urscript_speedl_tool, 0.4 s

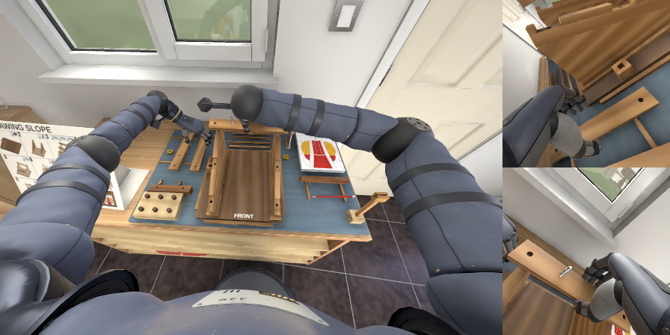R -13 358 464, 1 97 23, 6 -23 97, 35, tips 15 22 124, 21 71 125, 4 72 125, -12 72 122, -27 68 109. L -236 527 544, 0 100 0, -100 0 4, 61, tips 15 -9 124, 21 -85 125, 4 -85 125, -13 -85 122, -27 -88 109. Base. Head 6 52. Camera 1379, 0 79 61, 100 0 0

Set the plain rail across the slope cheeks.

speedl(in_tool([0.001, 0.002, 0.008, 0.00, -0.01, -0.01]), a=5) # right
rq_move(203) # right
set_thumb([0.000, 0.001, 0.000]) # right
set_index([0.000, 0.000, 0.000]) # right
set_middle([0.000, 0.000, 0.000]) # right
set_ring([0.000, 0.000, 0.000]) # right
set_little([0.000, 0.000, 0.000]) # right
speedl(in_tool([0.000, -0.001, 0.000, 0.00, 0.00, 0.00]), a=5) # left
rq_move(93) # left
set_thumb([0.000, 0.000, 0.000]) # left
set_index([0.000, 0.000, 0.000]) # left
set_middle([0.000, 0.000, 0.000]) # left
set_ring([0.000, 0.000, 0.000]) # left
set_little([0.000, 0.000, 0.000]) # left
set_base([0.000, 0.000, 0.000])
set_head([0.00, 0.00])
